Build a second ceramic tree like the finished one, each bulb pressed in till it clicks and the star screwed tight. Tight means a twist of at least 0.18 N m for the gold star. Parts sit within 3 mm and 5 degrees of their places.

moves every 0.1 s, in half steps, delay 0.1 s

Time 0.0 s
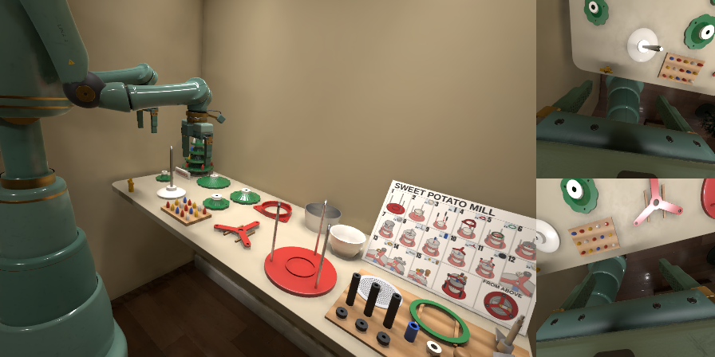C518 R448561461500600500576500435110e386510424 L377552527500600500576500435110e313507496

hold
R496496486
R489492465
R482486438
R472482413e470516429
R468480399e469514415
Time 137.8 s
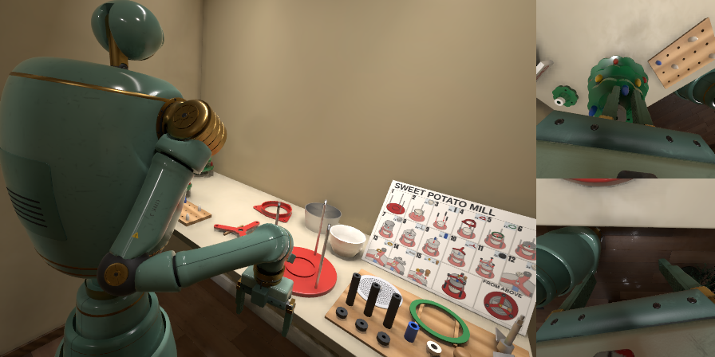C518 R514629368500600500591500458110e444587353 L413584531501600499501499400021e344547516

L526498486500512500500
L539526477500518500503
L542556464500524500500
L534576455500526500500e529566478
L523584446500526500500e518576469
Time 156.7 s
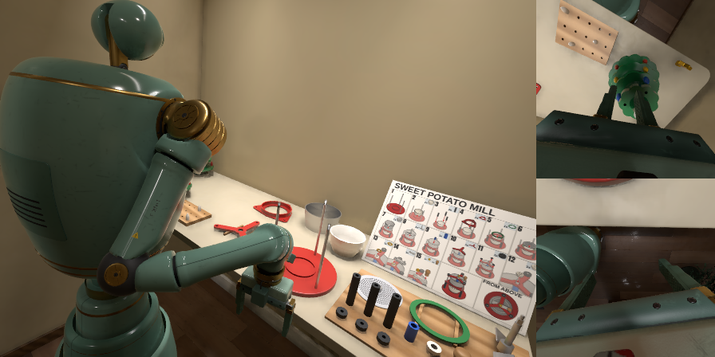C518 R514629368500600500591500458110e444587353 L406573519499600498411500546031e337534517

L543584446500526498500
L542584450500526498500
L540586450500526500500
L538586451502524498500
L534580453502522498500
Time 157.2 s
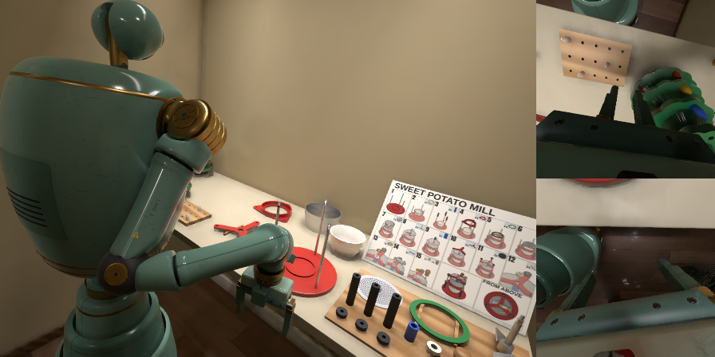C518 R514629368500600500591500458110e444587353 L418596505499600498425500566026e348552514

L527572458502518498500e526566466
L520554467500514498500e518552471
L513536478500508500500e511532480
L507516489502504500500
L501506496
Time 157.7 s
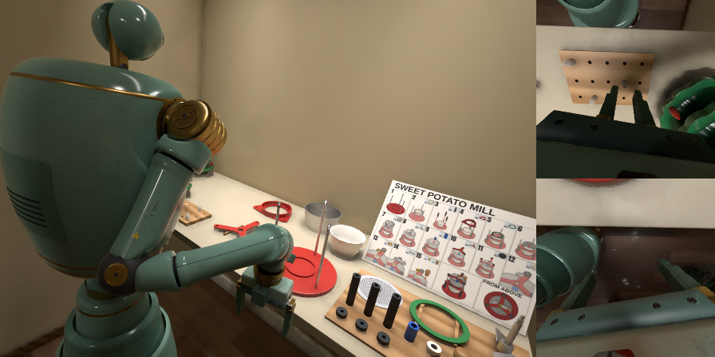C518 R514629368500600500591500458110e444587353 L424612495499600499436501577026e354567507

hold
hold
hold
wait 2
L500522500
L500542502
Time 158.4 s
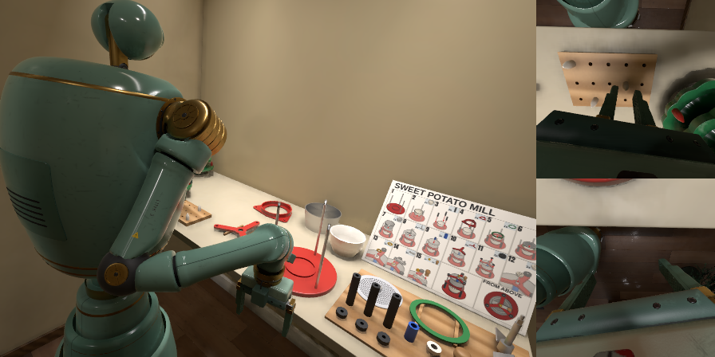C518 R514629368500600500591500458110e444587353 L424613495500600500436500577026e354567506

L500542502
L500526500
L500512500
hold
hold
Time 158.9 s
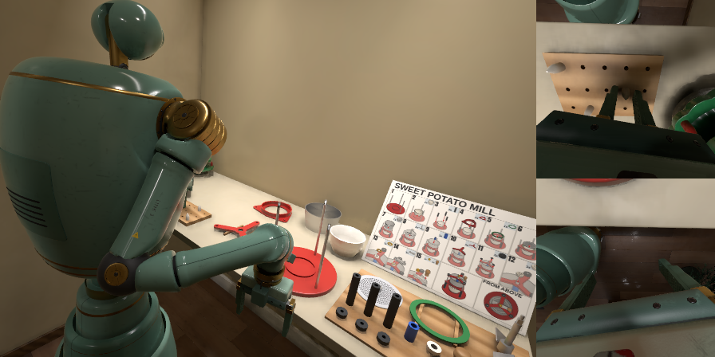C518 R514629368500600500591500458110e444587353 L424621495500600500436500577026e354572503

L500500500500500500473
hold
hold
hold
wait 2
L500480500500502500500
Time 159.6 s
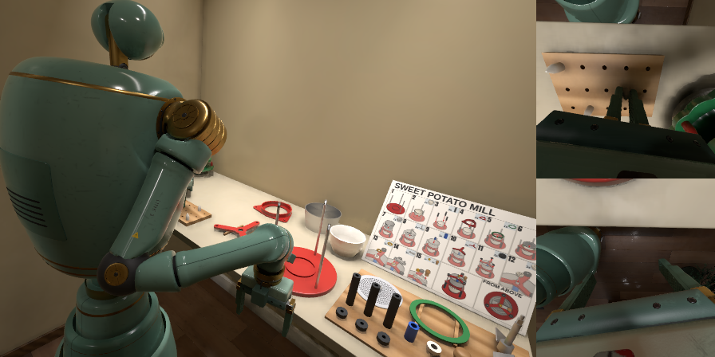C518 R514629368500600500591500458110e444587353 L424621495500600500436500577013e354572503

L498458500500504500500
L493436509500514500500
L489424522498526500500
L486418534498532500500e490450532
L484416545500534500500e488448528
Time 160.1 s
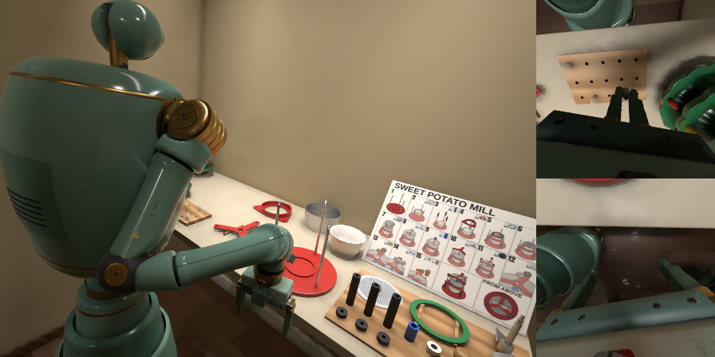C518 R514629368500600500591500458110e444587353 L423607498500600499447501585013e353564508

L481416551500534500500e486444528
L481418555500534502500e485442526
L480420559500534502500
L478424561500534500500
L472432564500534500500
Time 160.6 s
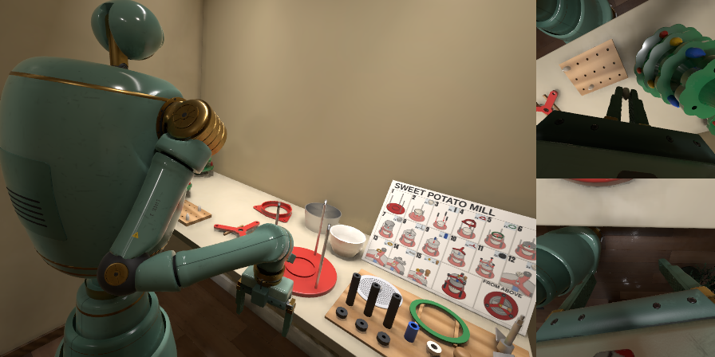C518 R514629368500600500591500458110e444587353 L418585512500600499476501597013e349550515

L469438567500534500500
L467450567500530500500
L466464561500526502500e476470503
L472476546502520502500e480476503
L480482529502512500500
